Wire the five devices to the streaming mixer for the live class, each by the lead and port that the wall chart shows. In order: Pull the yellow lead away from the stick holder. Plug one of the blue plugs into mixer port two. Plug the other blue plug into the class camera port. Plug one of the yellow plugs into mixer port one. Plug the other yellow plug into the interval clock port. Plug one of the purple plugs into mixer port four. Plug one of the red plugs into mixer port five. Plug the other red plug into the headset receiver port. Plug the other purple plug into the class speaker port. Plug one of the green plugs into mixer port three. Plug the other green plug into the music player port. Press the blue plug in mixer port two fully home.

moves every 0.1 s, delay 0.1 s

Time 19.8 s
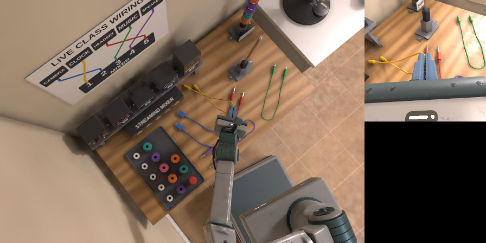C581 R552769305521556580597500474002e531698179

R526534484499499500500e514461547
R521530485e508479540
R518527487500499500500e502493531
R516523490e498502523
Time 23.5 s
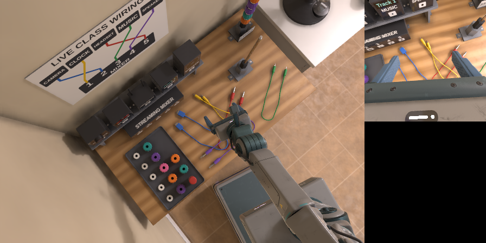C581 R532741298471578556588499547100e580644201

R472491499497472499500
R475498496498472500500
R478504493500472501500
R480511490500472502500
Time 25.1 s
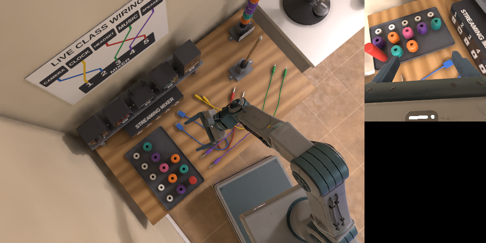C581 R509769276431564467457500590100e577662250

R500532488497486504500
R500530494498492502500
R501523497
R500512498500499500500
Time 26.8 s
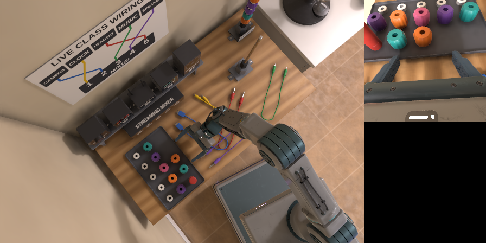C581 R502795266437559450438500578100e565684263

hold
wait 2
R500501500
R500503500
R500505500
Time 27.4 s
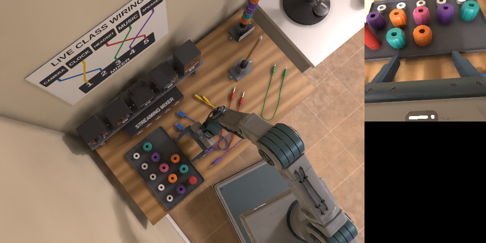C581 R503796266437559450438500578100e565684263

R500505500
R500505500
R500505500
R500500500
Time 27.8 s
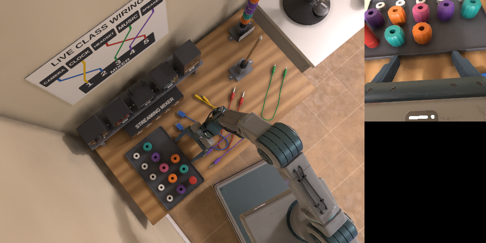C581 R502798266437559450438500578100e565685264

hold
hold
hold
hold
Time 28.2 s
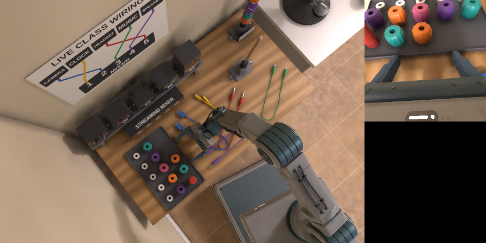C581 R502798266437559450438500578100e565685264

hold
R496499497
R493498494
R490498492
R490499492
R489500492
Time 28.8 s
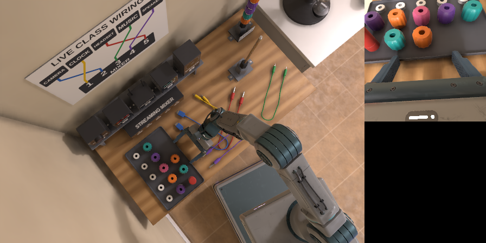C581 R500797264437559450438500578100e564685263

R489500492
R490500492
R491500492
hold
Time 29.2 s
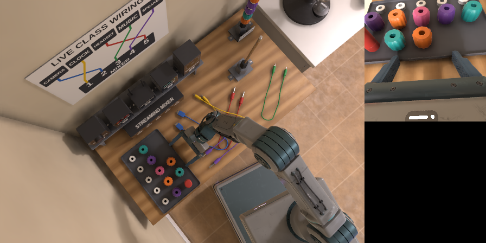C581 R496797261437559450438500578100e562685261

R498500498
hold
hold
R500501500500500500460
R500501500500500500460
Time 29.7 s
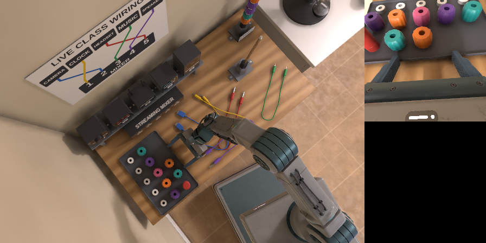C581 R495797259437559450438500578100e561685260

R500500500500500500460
R500500500500500500474
hold
R500500500
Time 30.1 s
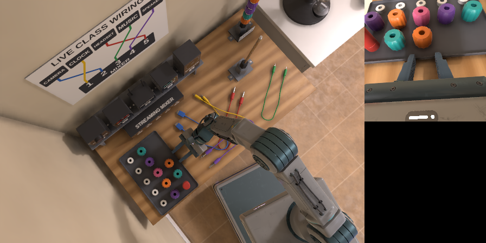C581 R494797259437559450438500578034e561685260

R502492502
R506478505
R511463510500501500500
R515454512501503499500
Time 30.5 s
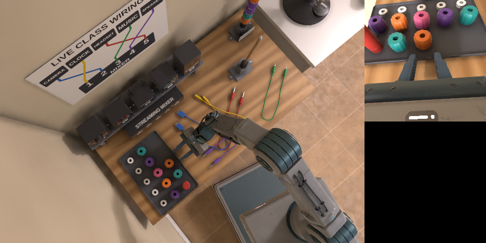C581 R496792261437559450438500578034e562682260

R515458513501507499500
R512471513502512498500
R509486513502518497500
R507495512502522496500
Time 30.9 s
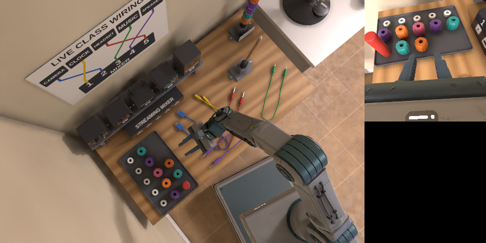C581 R501777266432561460449499586034e571669254

R508501511502524496500
R509503512502525495500
R509503512501526495500e502487483
R509502512501526495500
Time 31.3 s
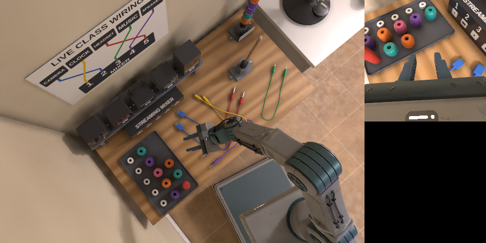C581 R505777271427566486480500598034e575662249

R508502512500526496500
R507502513500527498500
R506502512500527499500e485496476
R503502511501527501500e475499467
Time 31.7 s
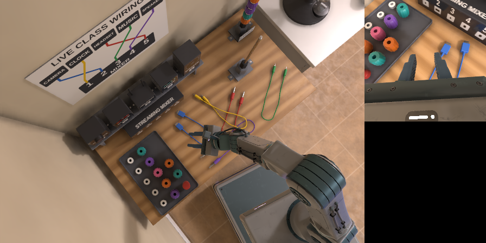C581 R508778276429569512518500598034e574658242

R500501511503526503500e467505461
R497501511504525506500e463511459
R495501511505522508500e461516459
R494505510506520508500e460522461
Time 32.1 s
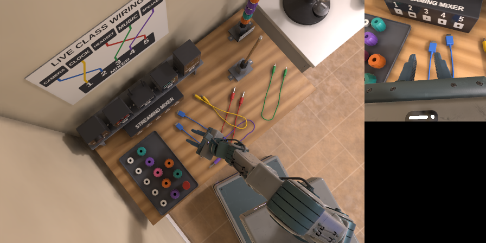C581 R508779280434565538551500586034e563659228

R495511507505515506500e462526467
R497519504504510503500e465531475
R499519502502505502500e474526484
R499511501
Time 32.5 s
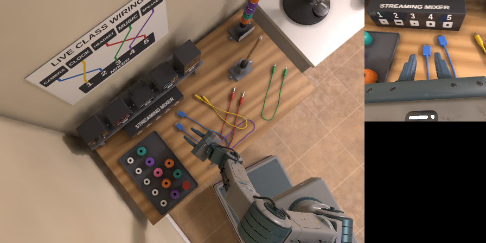C581 R507785282439558554566500575034e548669215

hold
hold
hold
R490506509
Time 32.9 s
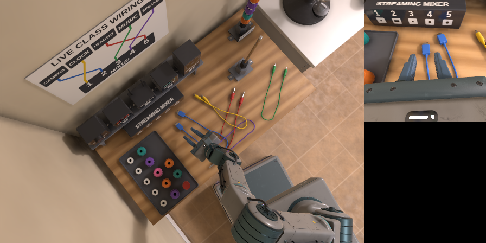C581 R507786283439558554567500575034e545673214

R481513518
R478519521
R482519516
R489517510501500500500
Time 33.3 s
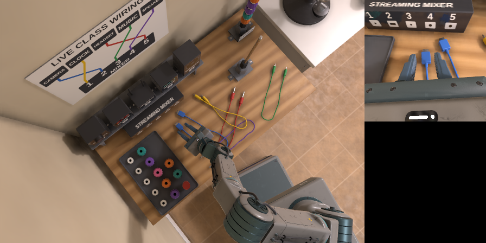C581 R500792289439558554567500575034e541679217

R494515506
R497511502
R499507501
hold
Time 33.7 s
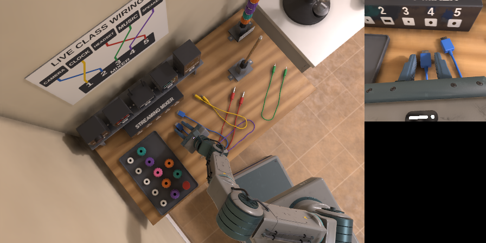C581 R497797291439557555567499575034e537685219

hold
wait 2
R500502500
R501504500
R501505500
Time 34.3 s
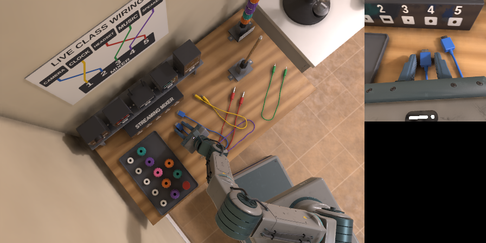C581 R497798291439557555567499575034e537686219

R500500500
hold
hold
hold
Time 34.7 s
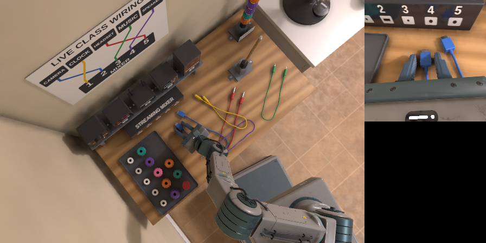C581 R497798291439557555567500575034e537687219

hold
hold
R501500500500500500466
hold
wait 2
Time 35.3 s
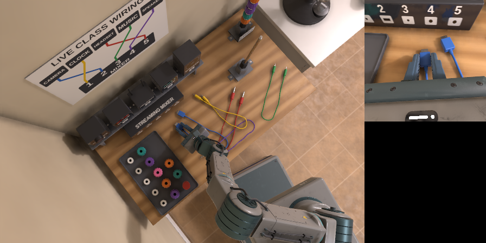C581 R497798291439557555567499575020e537686219

R498494499
R493482497501502501500
R485473492502505502500e502487471
R474471485504508504500e495497450
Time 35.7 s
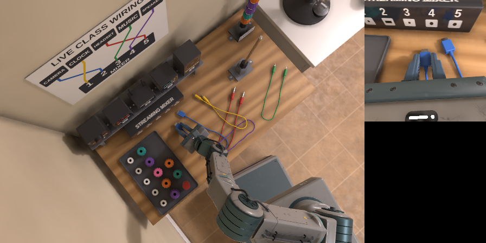C581 R496795291439557556567499574020e537684217

R464475481506510505500e491509439
R459481481506511504500e489521433
R460492485503509502500e489527448
R466508493498504499500e490524478
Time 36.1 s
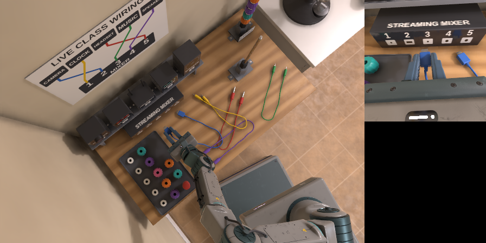C581 R484785284444550566576499565020e535686196

R475521503496501497500e490521504
R485525509497500497500
R491520506498500499500
R497510502
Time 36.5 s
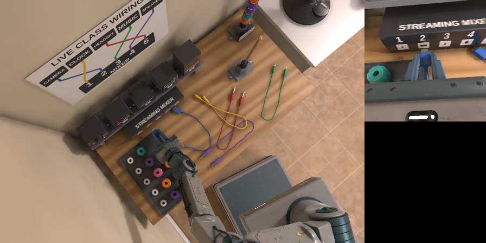C581 R473791284448554567578499562020e531695192

R500502501
hold
R500500500
hold
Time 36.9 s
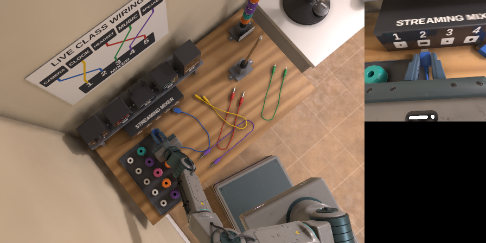C581 R472794285448554566578499562020e530697193

R499500501
R495500505
R493501508
R493501508
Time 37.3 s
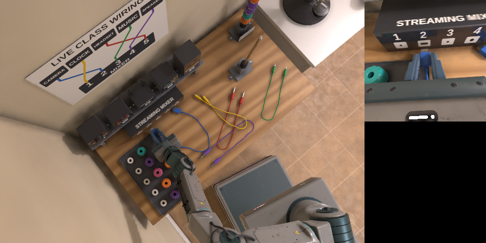C581 R471794285448554566578499562020e530698194

R496500506
R496499505
R497500505
hold
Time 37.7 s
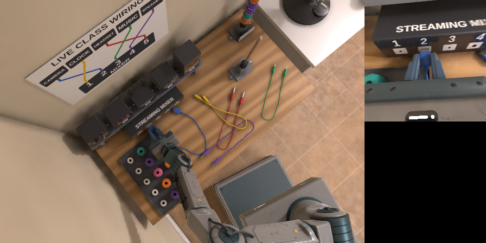C581 R469794288448554566578499562020e529699196

hold
R497500503
R496500504
R495501506
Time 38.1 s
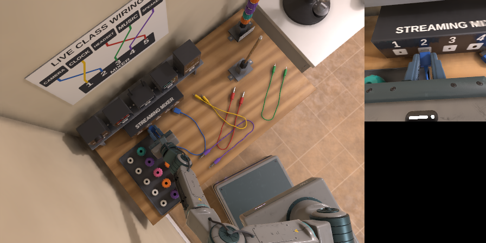C581 R469794288448555566578499562020e529699196

R494501507
R493501508
R492501509
R491501511
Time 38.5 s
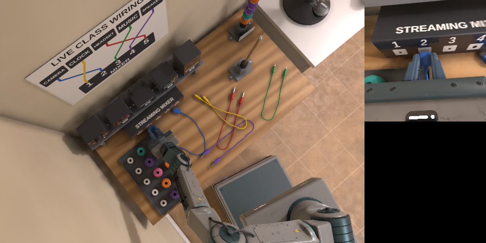C581 R468794288448555566578499562020e529699197

R492500510501500501500
R492500510
hold
R496500505
